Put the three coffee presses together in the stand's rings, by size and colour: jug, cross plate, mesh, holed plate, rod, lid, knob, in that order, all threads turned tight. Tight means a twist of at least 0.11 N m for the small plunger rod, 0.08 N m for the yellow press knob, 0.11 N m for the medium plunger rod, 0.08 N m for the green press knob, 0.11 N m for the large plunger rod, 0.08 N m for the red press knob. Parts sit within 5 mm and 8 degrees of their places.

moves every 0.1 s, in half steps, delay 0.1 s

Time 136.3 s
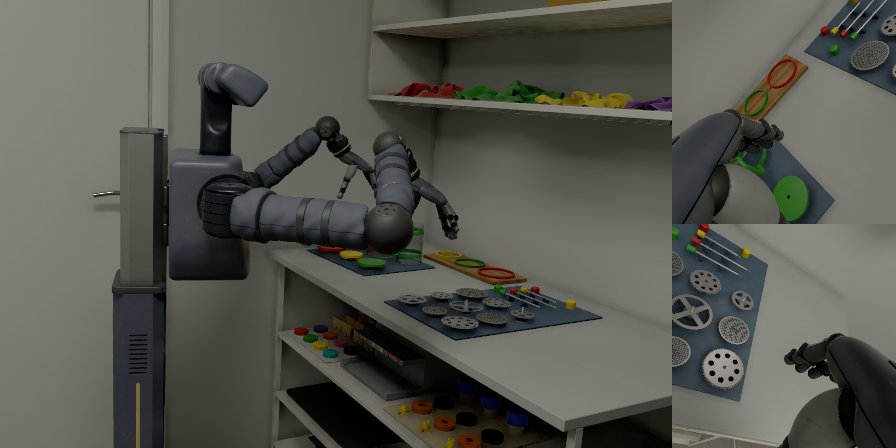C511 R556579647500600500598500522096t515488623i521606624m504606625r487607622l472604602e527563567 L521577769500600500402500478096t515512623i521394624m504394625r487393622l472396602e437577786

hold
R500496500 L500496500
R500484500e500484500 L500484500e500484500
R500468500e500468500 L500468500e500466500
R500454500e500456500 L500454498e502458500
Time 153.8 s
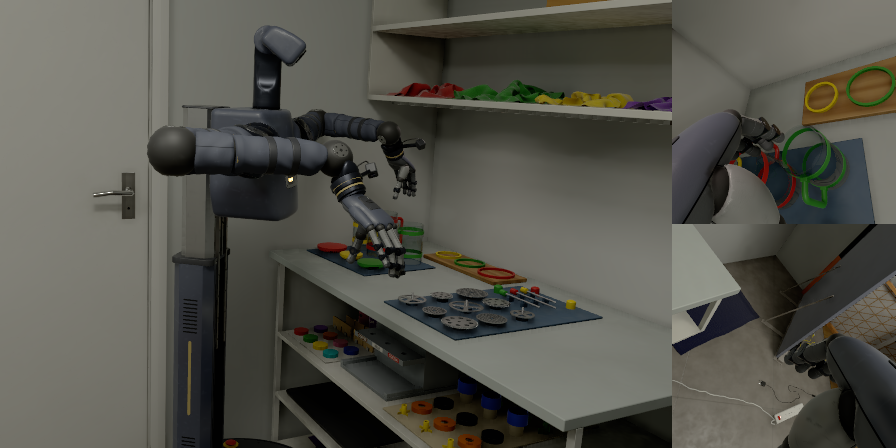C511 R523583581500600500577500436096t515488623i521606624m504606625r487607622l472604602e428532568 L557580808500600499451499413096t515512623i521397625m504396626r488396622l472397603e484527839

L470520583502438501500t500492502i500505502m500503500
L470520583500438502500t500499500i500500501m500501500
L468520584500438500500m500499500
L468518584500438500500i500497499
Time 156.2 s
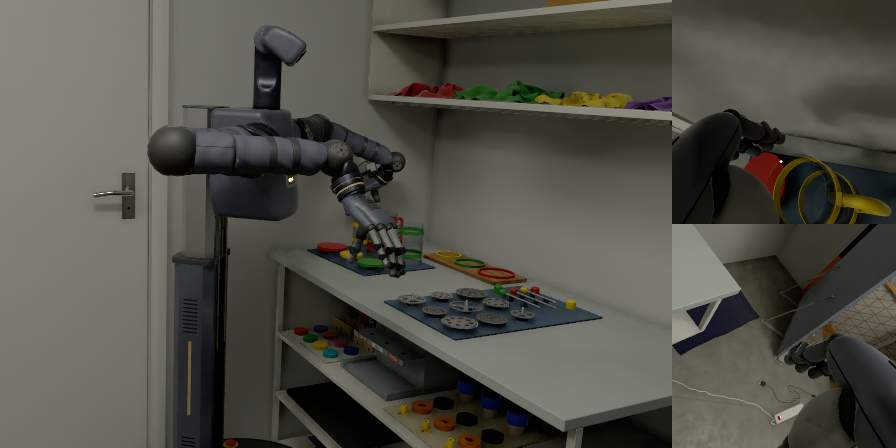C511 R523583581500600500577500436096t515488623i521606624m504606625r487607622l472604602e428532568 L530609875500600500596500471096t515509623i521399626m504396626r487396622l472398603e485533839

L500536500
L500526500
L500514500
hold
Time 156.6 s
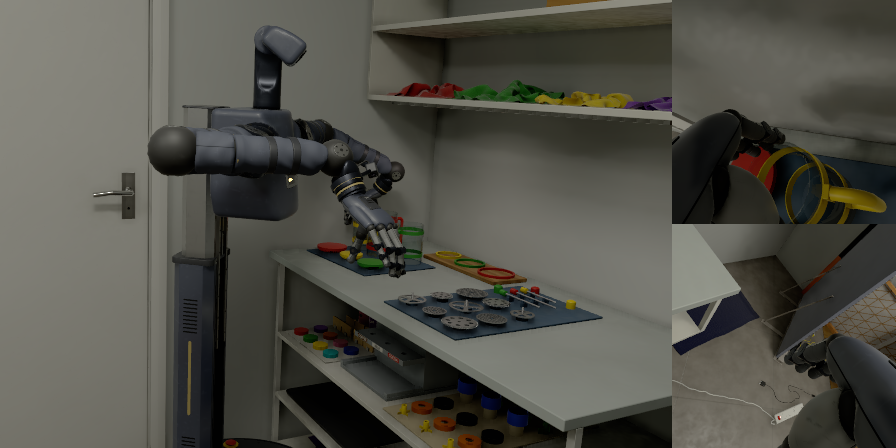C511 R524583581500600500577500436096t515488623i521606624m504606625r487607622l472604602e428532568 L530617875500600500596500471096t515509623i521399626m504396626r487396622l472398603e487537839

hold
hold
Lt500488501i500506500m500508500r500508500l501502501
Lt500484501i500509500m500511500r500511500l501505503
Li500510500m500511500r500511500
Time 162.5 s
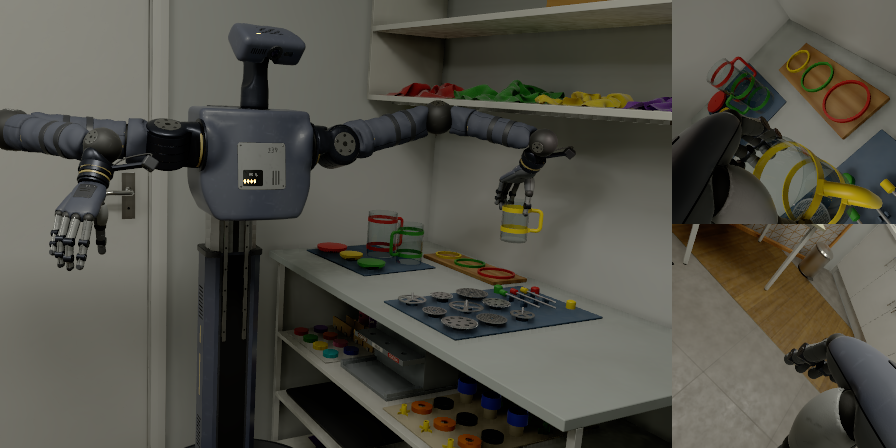C511 R389583567500600501494501400096t515488623i521606624m504606625r487607622l472604602e323532638 L631576736500600501533501406068t515491625i521409625m504408625r488413622l472411609e572516753

B455500501
L494496510498500499500 B446500500
B441500500
L498498500 B440500500
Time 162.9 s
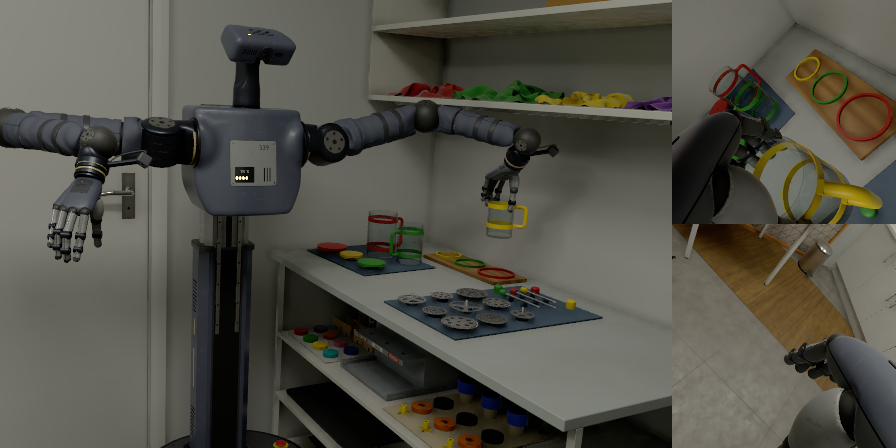C511 R381583584500600500494500400096t515488623i521606624m504606625r487607622l472604602e315532654 L623576753500600500533500406068t515491625i521409625m504408625r488413622l472411609e563516769

B443500500
B450500500
B459500500
B471500500
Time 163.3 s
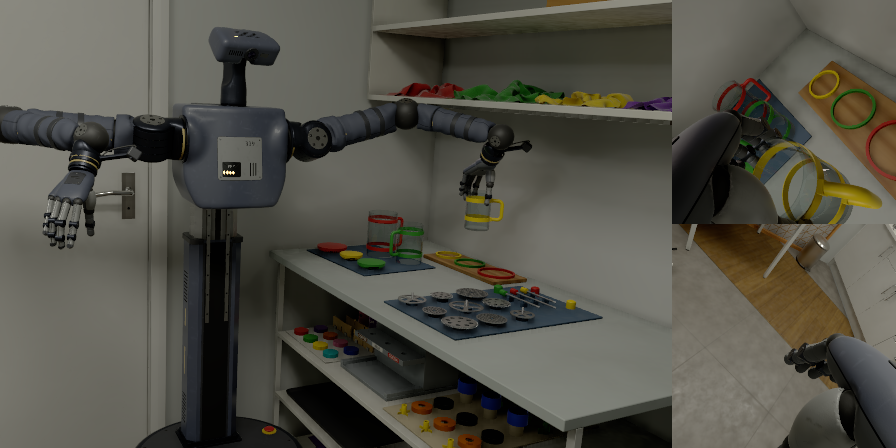C511 R370582607500600500494500400096t515488623i521606624m504606625r487607622l472604602e304532676 L611575776500600500533500406068t515491625i521409625m504408625r488413622l472411609e552516792

B485500500
B496500504
B501500516
B501500532
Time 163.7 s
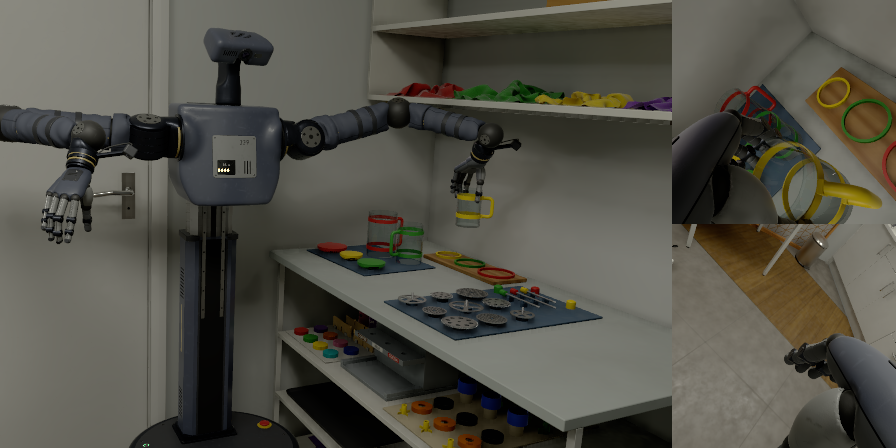C511 R366582614500600500495500400096t515488623i521606624m504606625r487607622l472604602e300532683 L607575784500600500533499406068t515491625i521409625m504408625r488413622l472411609e548515799

R502498501 L499500506 B500500547
B500500558
B500500566
R501500498 L500498500 B500500570
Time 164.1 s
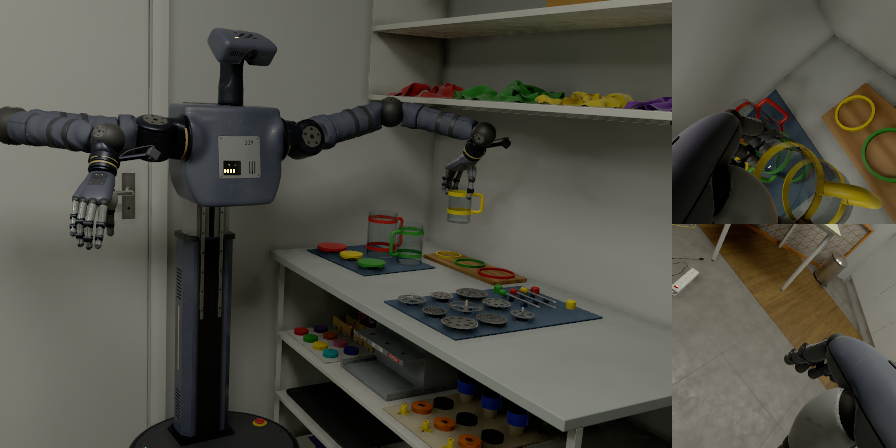C511 R385582608500600500508500400096t515488623i521606624m504606625r487607622l472604602e310532668 L602576807500600500545500411068t515491625i521409625m504408625r488413622l472411609e541515815

B500500570
B500500567
B500500559
B500500549
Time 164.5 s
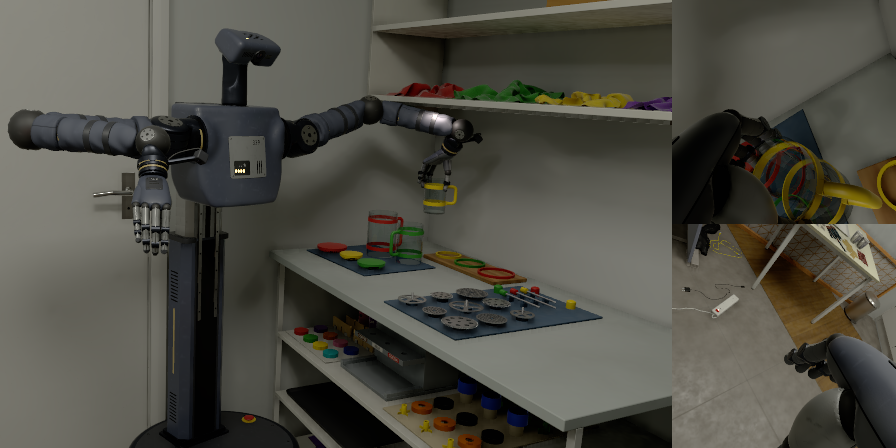C511 R417583603500600500529500404096t515488623i521606624m504606625r487607622l472604602e331532646 L586576844500600500563500422068t515491625i521409625m504408625r488413622l472411609e525515839

L500498498 B500500536
B500500521
R498502499 L501498496
R496502499 L501498496
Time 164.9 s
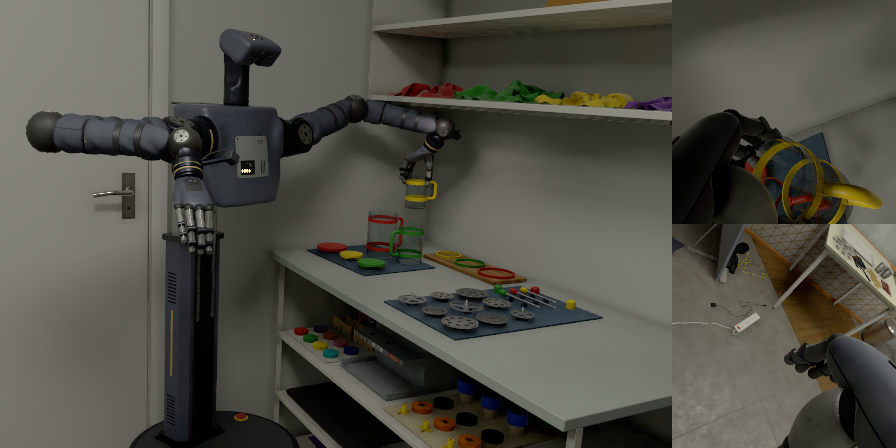C511 R434582604499600500539500408096t515488623i521606624m504606625r487607622l472604602e344532637 L575576863500600500571500430068t515491625i521409625m504408625r488413622l472411609e514515851

hold
hold
hold
L507504504500514500500e501488496
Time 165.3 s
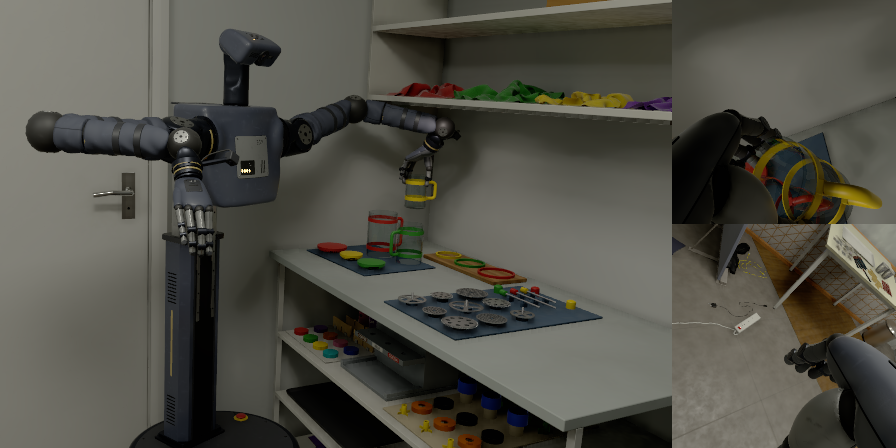C511 R434583604500600500539500408096t515488623i521606624m504606625r487607622l472604602e343532637 L575575862500600500571500430068t515491625i521409625m504408625r488413622l472411609e515516851

L516510508500530500500e500478492
L526514512500544500500e497482495
L533520517500554500500e492492502
L535522518500560500500e491492504
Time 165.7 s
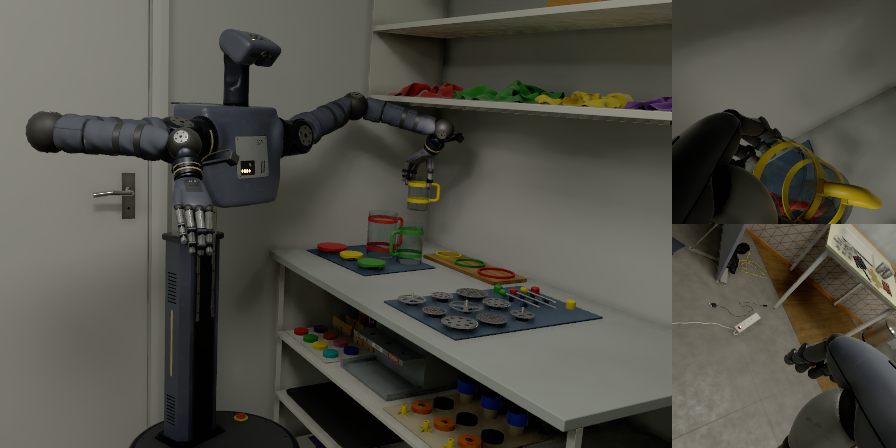C511 R434583604500600500539500408096t515488623i521606624m504606625r487607622l472604602e343532637 L578578864500600500556500417068t515491625i521409625m504408625r488413622l472411609e515513850

L535522518500562498500e486496510
L534522514500564498500
L533522511500564498500
L533522509502564500500
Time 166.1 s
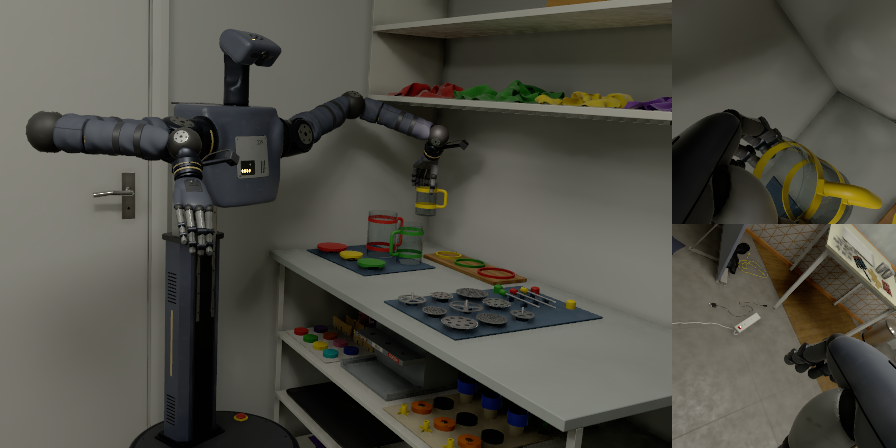C511 R434583604500600500539500408096t515488623i521606624m504606625r487607622l472604602e343532637 L586583868500600499512500401068t515491625i521409625m504408625r488413622l472411609e512512851

L532522507502564500500
L530522503500564498500
L527522500500564498500
L526522496500564498500
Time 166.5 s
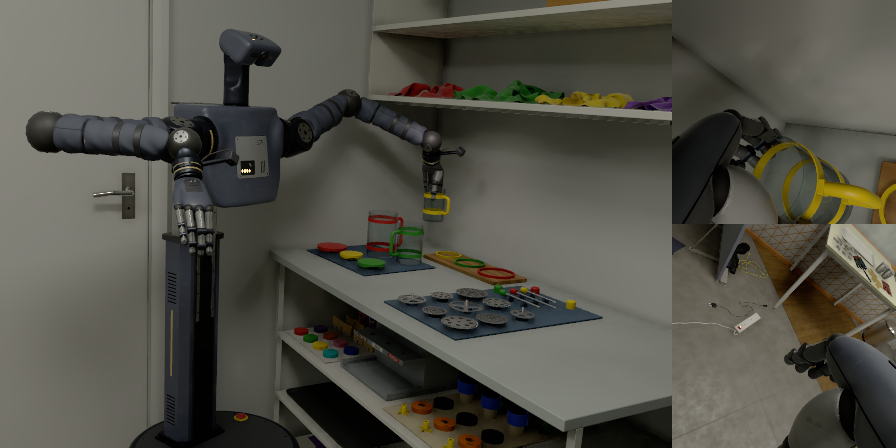C511 R434583604500600500539500408096t515488623i521606624m504606625r487607622l472604602e343532637 L593588870499600500465500406068t515491625i521409625m504408625r488413622l472411609e509511853

L525522494500562498500
L525522492500562498500
L524524490500564500500
L521522487500564500500
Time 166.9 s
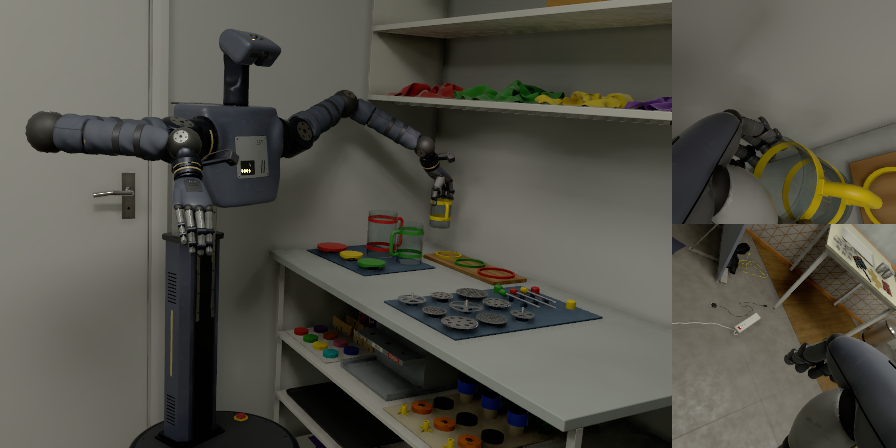C511 R434583604500600500539500408096t515488623i521606624m504606625r487607622l472604602e343532637 L599594869500600500425500434068t515491625i521409625m504408625r488413622l472411609e506512855

L519522483500562498500
L518522481500562500500
L516522480500562500500
L515522476500562500500
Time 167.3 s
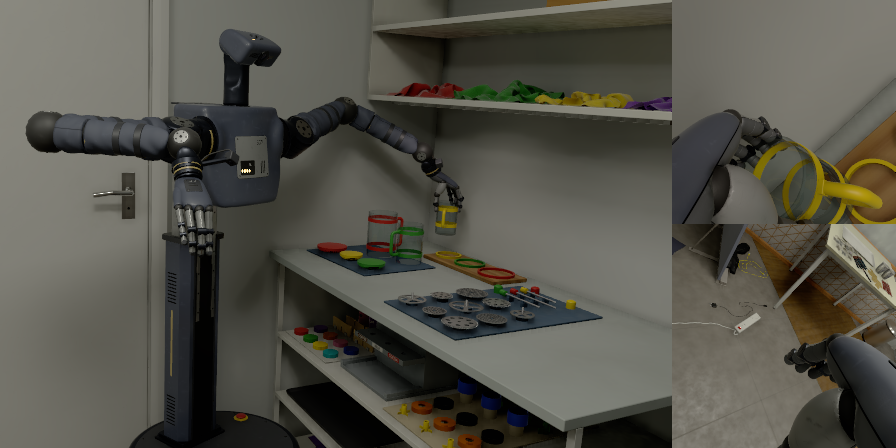C511 R434583604500600500539500408096t515488623i521606624m504606625r487607622l472604602e343532637 L603599865500600500403500475068t515491625i521409625m504408625r488413622l472411609e506519857

L514522474500564500500
L514522472500562500500
L514520472501556498500
L511514477501544498500
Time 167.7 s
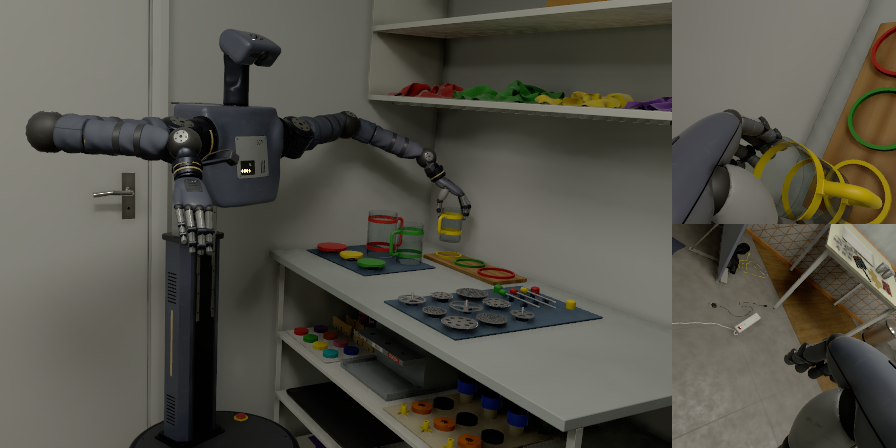C511 R434583604500600500539500408096t515488623i521606624m504606625r487607622l472604602e343532637 L607604860499600500402499521068t515491625i521409625m504408625r488413622l472411609e509530857

L506508484500532500500
L502504491500518500500
hold
hold
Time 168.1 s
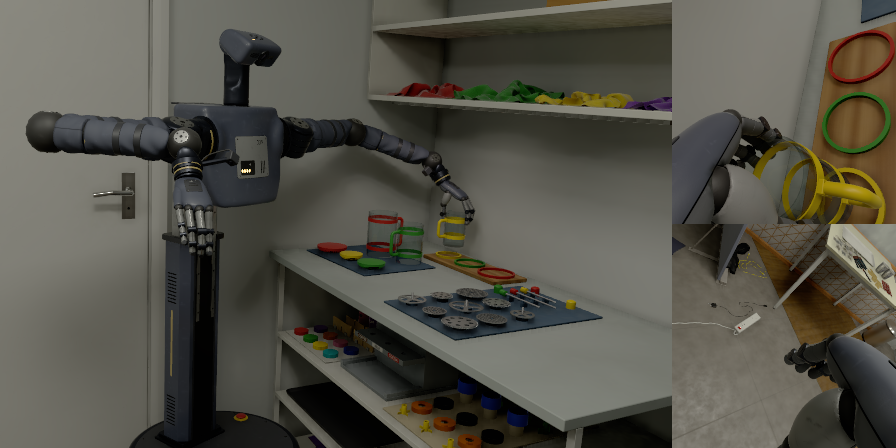C511 R434583604500600500539500408096t515488623i521606624m504606625r487607622l472604602e343532637 L609607856500600500411500545068t515491625i521409625m504408625r488413622l472411609e514535855

hold
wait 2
L498498500
hold
hold
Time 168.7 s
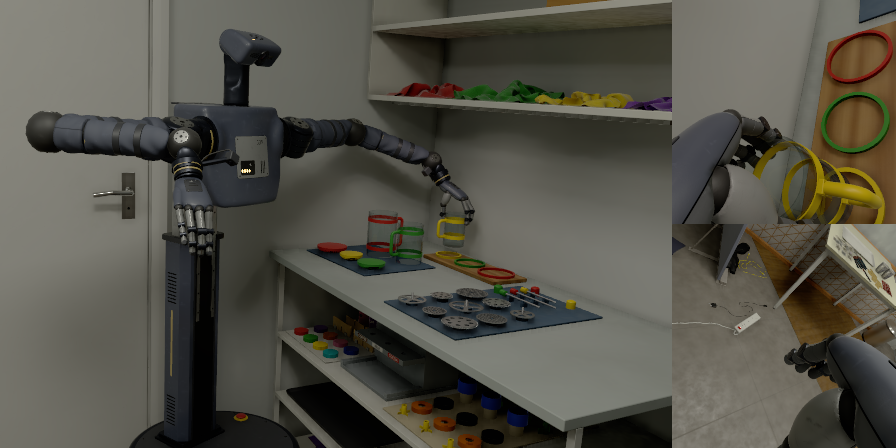C511 R434583604500600500539500408096t515488623i521606624m504606625r487607622l472604602e343532637 L608607856500600500411500545068t515491625i521409625m504408625r488413622l472411609e514535855

hold
L490510494
L481520490i499512501m501507499
L481522490
L486520493
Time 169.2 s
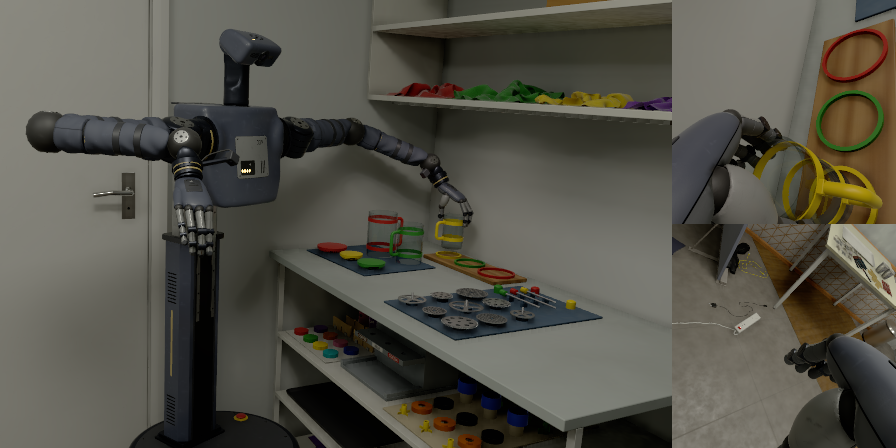C511 R434583604500600500539500408096t515488623i521606624m504606625r487607622l472604602e343532637 L607609855500600500411500545068t515491625i521409625m504408625r488413622l472411609e513534856

L493520496
L498520499
L500520498
L500518500
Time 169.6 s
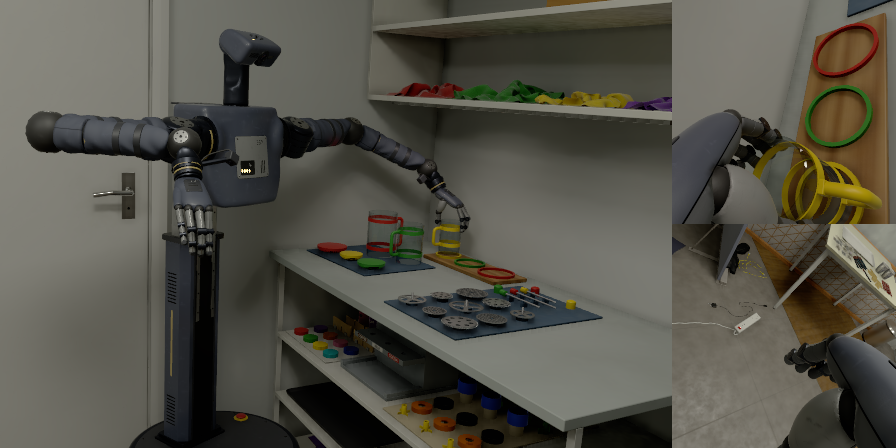C511 R434583604500600500539500408096t515488623i521606624m504606625r487607622l472604602e343532637 L605614854500600500411500545068t515491625i521409626m504408625r488413622l472411609e513535856

hold
L498502500
hold
hold
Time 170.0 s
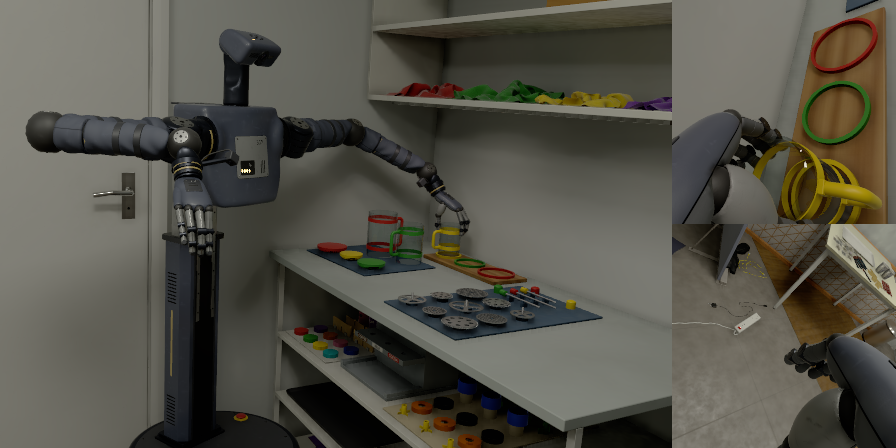C511 R434583604500600500539500408096t515488623i521606624m504606625r487607622l472604602e343532637 L605616854500600500411500545068t515491625i521409626m504408625r488413622l472411609e513535855

Lt501486499i499509500m501505500
Lt500495500i500503500m500502500
Lt500501500i500499500m500499500r500499500l500499500
Lt500502500i500498500m500498500r500497500l500498499
Lt500503500i500496500m500496500r500496500l500497499
Lt500503500i500495500m500495500r500495500l500496499
Lt500515499i500492499m500489500r500489500l500490496
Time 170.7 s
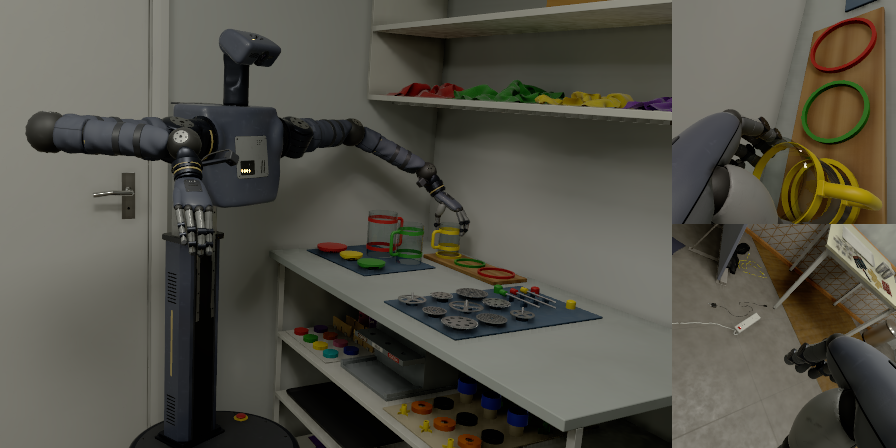C511 R434583604500600500539500408096t515488623i521606624m504606625r487607622l472604602e343532637 L604616854500600500411500545073t515494624i521406626m504406625r488410622l473411609e513535855

L500500500t500521497i500482494m500483497r500480498l500485493
Lt500518496i500486495m500488498
Li500493498
Lr500497499
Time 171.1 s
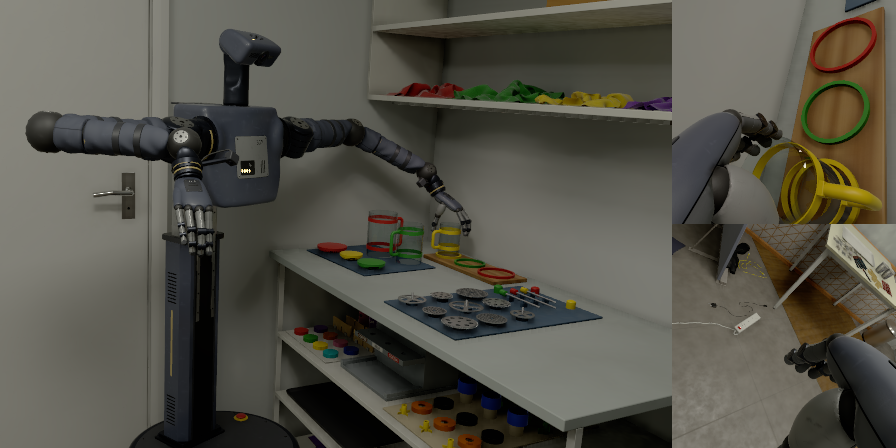C511 R434583604500600500539500408096t515488623i521606624m504606625r487607622l472604602e343532637 L605616854500600500411500545096t515513622i521390621m504390623r487392621l473397603e513535855

Ll500497498
hold
Ll499497498
L500498500
L500486500
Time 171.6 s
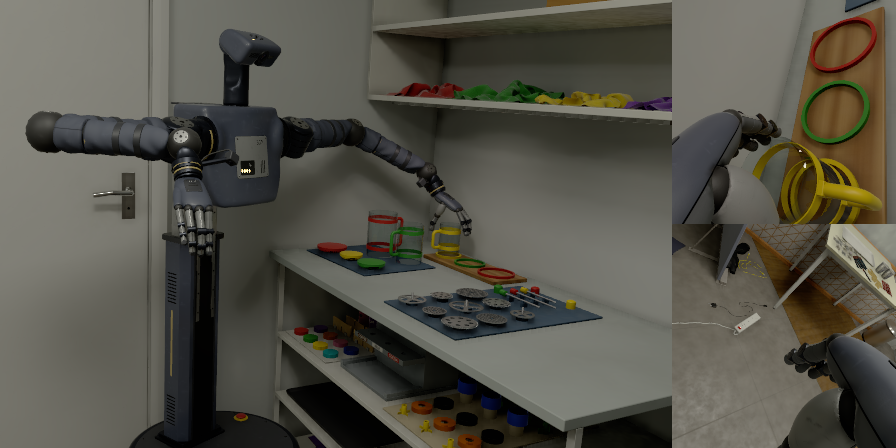C511 R434583604500600500539500408096t515488623i521606624m504606625r487607622l472604602e343532637 L605616854500600500411500545096t515516621i521390622m504390623r487389620l473395602e513535855

L500470500
L500460500
L500456500
L500462500
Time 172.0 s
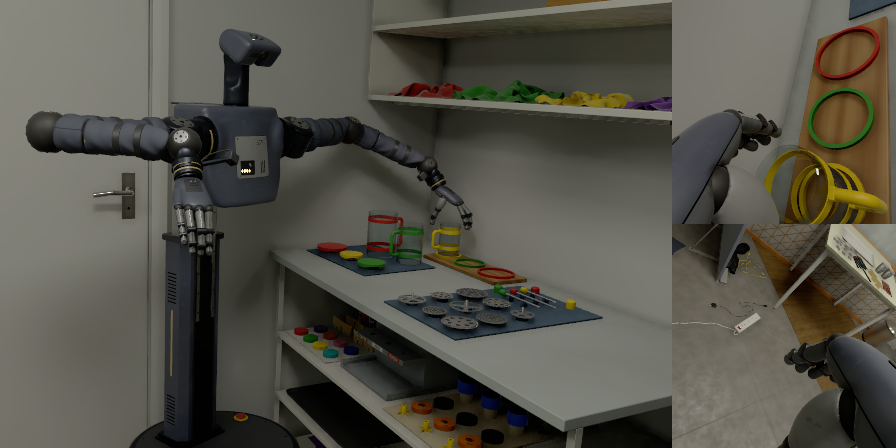C511 R434583604500600500539500408096t515488623i521606624m504606625r487607622l472604602e343532637 L605610854500600500411500545096t515516621i521390622m504390623r487389620l472395602e512534856

L500472500
L500484500
hold
L500500500
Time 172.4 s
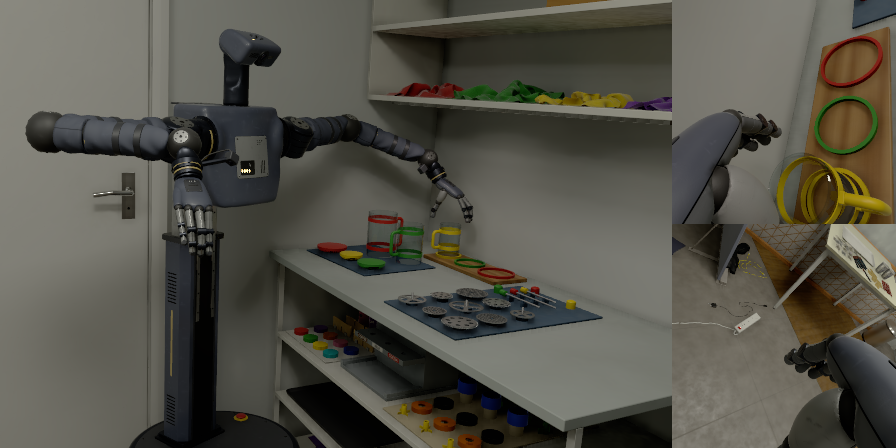C511 R434583604500600500539500408096t515488623i521606624m504606625r487607622l472604602e343532637 L605604854500600500411500545096t515516621i521390622m504390623r487389620l472394601e510532857

Ll500498498
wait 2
Ll499498499
L501500498l499498499
hold
Ll500497498
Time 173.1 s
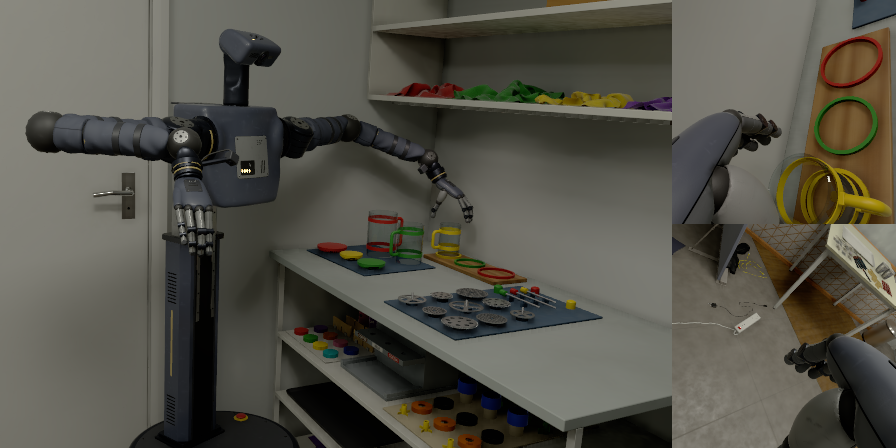C511 R434583604500600500539500408096t515488623i521606624m504606625r487607622l472604602e343532637 L605605854500600500411500545096t515516621i521390622m504390623r487389620l472394601e510532857

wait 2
B500500496
B500500485
B500500469
R498500499 L501500496 B500500454
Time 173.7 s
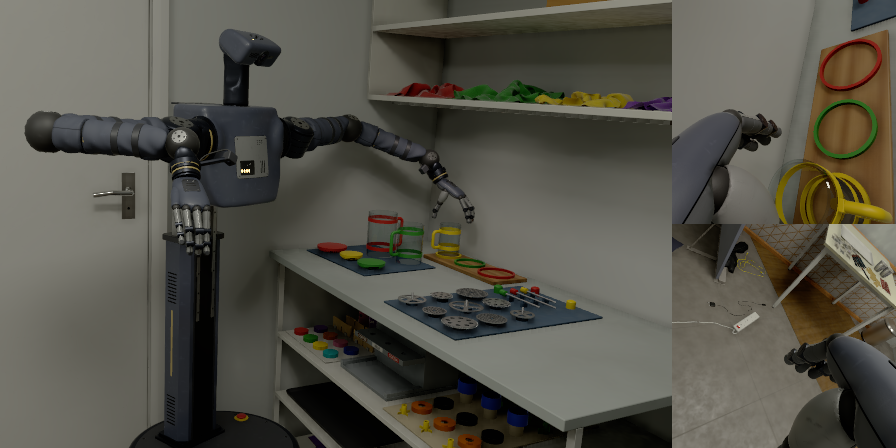C511 R431583604500600500538500407096t515488623i521606624m504606625r487607622l472604602e341532638 L606605851500600500411500546096t515516621i521390622m504390623r487389620l472391599e512532856

B500500442
R496500499 L499498496 B500500434
L500498498501502498500 B500500430
R498500500 B500500431
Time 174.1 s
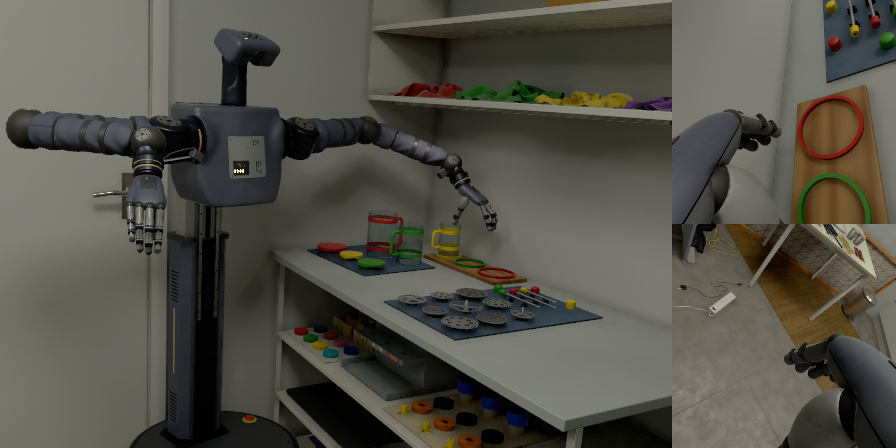C511 R406583604500600500522500402096t515488623i521606624m504606625r487607622l472604602e323532653 L620605818500600500420500560096t515516621i521390622m504390623r487389620l472391599e528532839

L500500500500500500500 B500500436
B500500445
B500500456
R502500500 L501500504 B500500470
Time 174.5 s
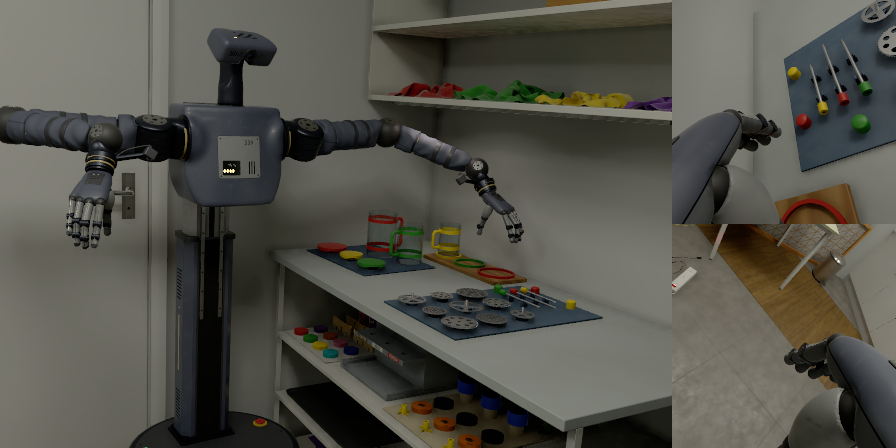C511 R377583610500600500503500400096t515488623i521606624m504606625r487607622l472604602e306532674 L629605778501600500434500575096t515516621i521390622m504390623r487389620l472391599e543532816

B500500486
R504500501 L499500506 B505500498
B516500502
R503500497 B529500501
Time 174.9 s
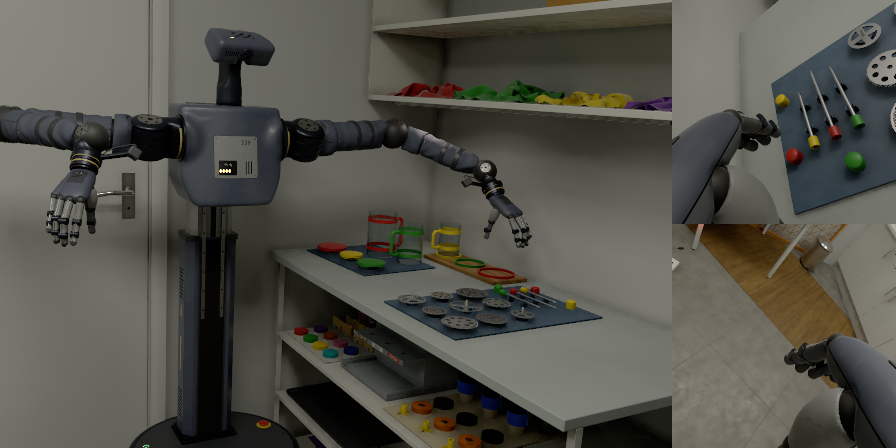C511 R370583612500600500497500400096t515488623i521606624m504606625r487607622l472604602e302532680 L631604766501600500438501579096t515516621i521390622m504390623r487389620l472391599e546532809

B541500500
B550500500
B557500500
B562500500
